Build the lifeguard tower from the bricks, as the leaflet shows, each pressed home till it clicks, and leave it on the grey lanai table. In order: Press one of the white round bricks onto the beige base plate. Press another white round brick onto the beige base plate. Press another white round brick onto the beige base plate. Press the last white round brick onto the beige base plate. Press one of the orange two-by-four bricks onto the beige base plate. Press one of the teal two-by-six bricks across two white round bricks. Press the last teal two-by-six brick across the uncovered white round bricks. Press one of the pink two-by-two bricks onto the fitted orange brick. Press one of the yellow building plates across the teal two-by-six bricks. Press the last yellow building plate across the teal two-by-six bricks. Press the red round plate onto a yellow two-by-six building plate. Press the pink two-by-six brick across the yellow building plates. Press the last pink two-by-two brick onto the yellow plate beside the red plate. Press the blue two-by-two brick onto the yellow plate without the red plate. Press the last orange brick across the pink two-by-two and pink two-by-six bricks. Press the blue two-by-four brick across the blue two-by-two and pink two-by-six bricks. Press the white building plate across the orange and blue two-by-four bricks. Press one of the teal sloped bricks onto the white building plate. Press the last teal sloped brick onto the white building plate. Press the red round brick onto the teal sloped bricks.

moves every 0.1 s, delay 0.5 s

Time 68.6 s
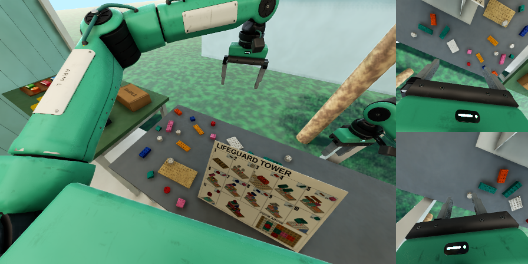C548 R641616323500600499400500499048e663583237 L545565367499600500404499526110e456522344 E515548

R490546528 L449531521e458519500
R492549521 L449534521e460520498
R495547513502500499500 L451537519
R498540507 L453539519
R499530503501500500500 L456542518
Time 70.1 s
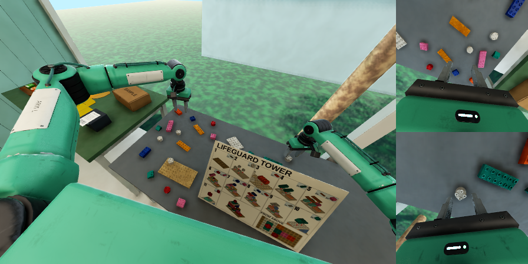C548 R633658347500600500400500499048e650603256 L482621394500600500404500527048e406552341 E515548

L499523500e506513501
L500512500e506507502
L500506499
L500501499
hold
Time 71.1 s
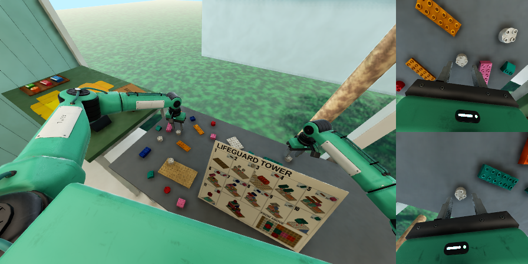C548 R633658347500600500400500499048e650603256 L474659397500600500404500527048e407569341 E515548

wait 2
L500506498
L500514496
L500515497
L500512498
L500508499
L499504499
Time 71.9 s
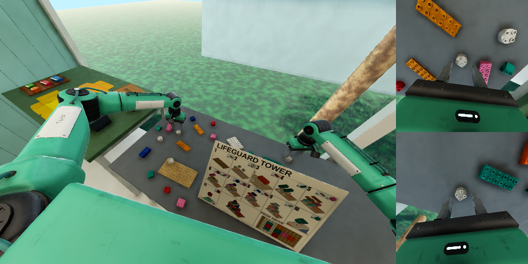C548 R633658347500600500400500499048e650603256 L474658397500600500404500527048e407569341 E515548

hold
hold
L500499499500499500460
L500499499500499500460
L500499499500500500465
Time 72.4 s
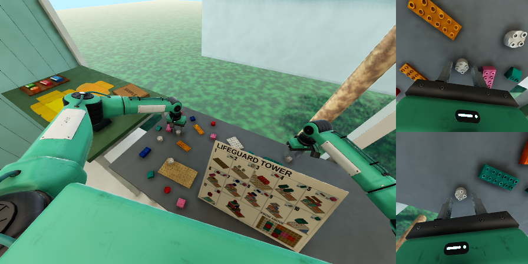C548 R633658347500600500400500499048e650603255 L474665396500600500404500527048e408572341 E515548

hold
hold
hold
L500490499
L499480498
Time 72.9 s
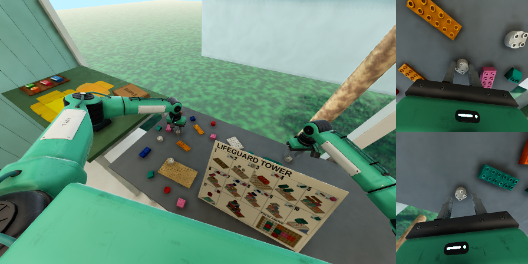C548 R633658347500600500400500499048e650603256 L474666396500600500403500526031e408573341 E515548

L498471491500499500500e491485498
L497467481500497500500e485482495
L493472463500495500500e475484489
L490481446500493500500e468490483
L489489438499492500500e468494481
L489493436499492500500e471494481
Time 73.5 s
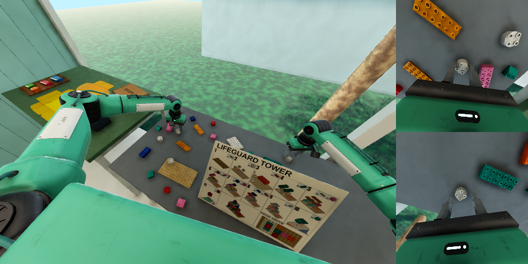C548 R633658347500600500400500499048e650603255 L474660396500600500403500526031e407571341 E515548

L490497436499493500500
L490500436499493500500
L489504436499492500500
L489506437499492500500
L491510444499493500500e487506487
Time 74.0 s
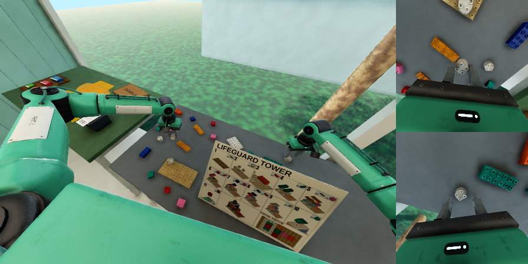C548 R633659347500600500400500499048e650603256 L470649371500600501401500515031e392563333 E515548

L493514454500494501500e493506493
L495518471500496501500
L498520486499498500500
L499517495
L499511499
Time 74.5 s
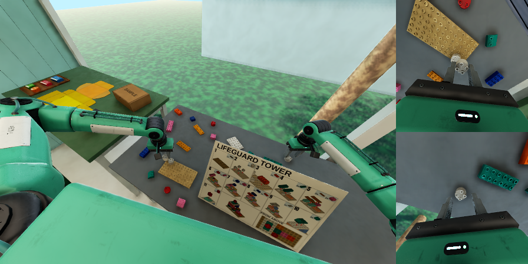C548 R633659348500600500400500499048e650603256 L464650337500600500400500500031e378565322 E515548

L500505500
hold
hold
hold
hold
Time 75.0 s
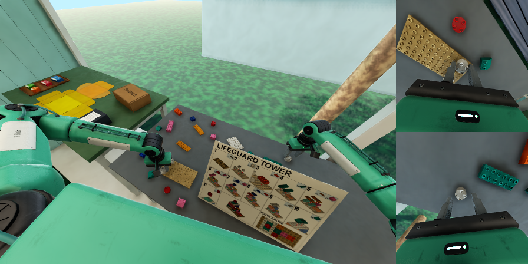C548 R633659348500600500400500499048e650603256 L463660326500600499400500495031e377569320 E515548

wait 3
L499502500501501500500
L499504501
L499504502500501500500
L499504503
L499505503
L499505502
L499507501
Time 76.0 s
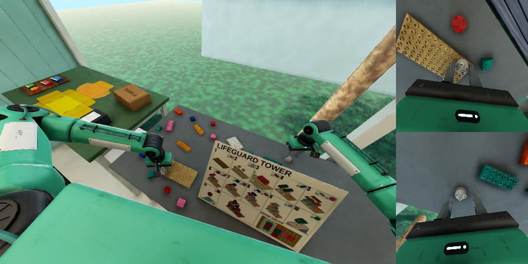C548 R633659348500600500400500499048e650603256 L463661326500600500400500496031e377570320 E515548

L500511501
L500511501
L499513501
hold
hold
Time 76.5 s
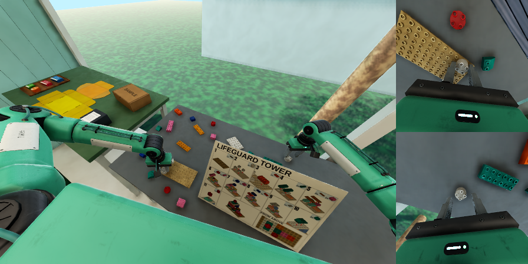C548 R633659348500600500400500499048e650603256 L462663328500600499400500497031e377571321 E515548

hold
hold
L499507500
L499501500500500500518
L500500500
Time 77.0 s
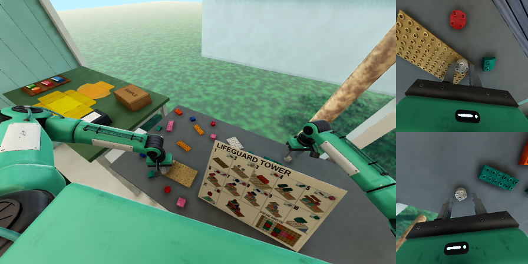C548 R633659348500600500400500499048e650603257 L462664329500600500400500497031e378571322 E515548

hold
L500498499
L499496499
L500490499e499493501
L500482501e497489500
L497475510500502500500
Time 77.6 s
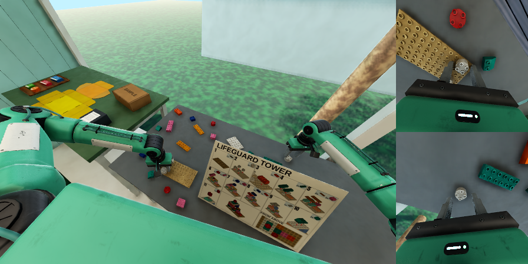C548 R633659348500600500400500499048e650603256 L462664328500600499400500497049e378571320 E515548

L492472522500504500500
L487477539500506500500
L484484552500507500500
L482491558500507500500e502492503
L482496559501507500500e506493507
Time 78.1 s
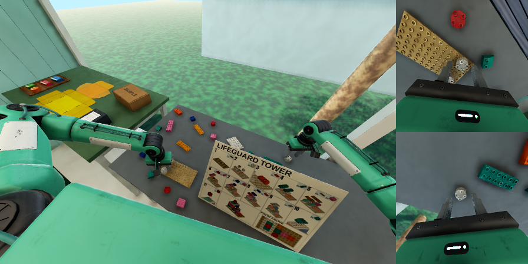C548 R633658347500600500400500499048e650603256 L462660328500600500400500497049e377569320 E515548

L482500559501508500500e509496510
L482503558501508500500
L485508551501507500500
L488513540501506500500
L492517524501504500500
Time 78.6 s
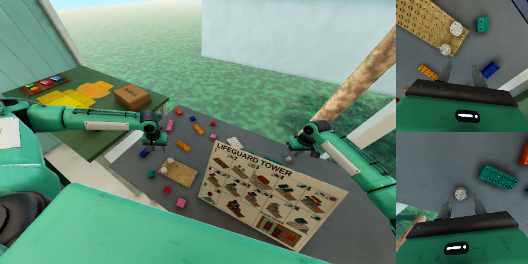C548 R633658348500600500400500499048e650603256 L456650348500600499400500507049e374562318 E515548

L496516510
L499512502
L500506500
hold
hold
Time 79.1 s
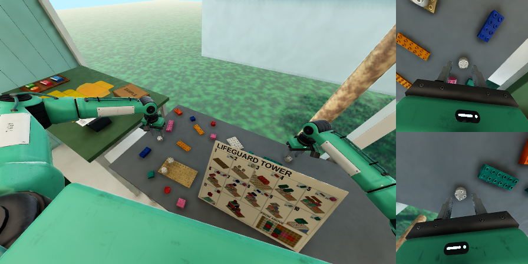C548 R633659347500600500400500499048e650603256 L446653380500600500402500521049e380563324 E515548

hold
L501507498
L502515497e507503506
L501516498e508506506
L501512500e507506505
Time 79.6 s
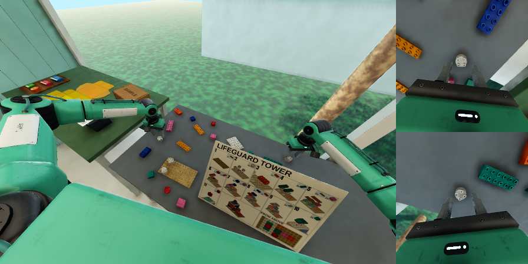C548 R633659347500600500400500499048e650603256 L445659383500600500403500523049e382566325 E515548

L500509498
L500505499
hold
hold
L500499499500500500460
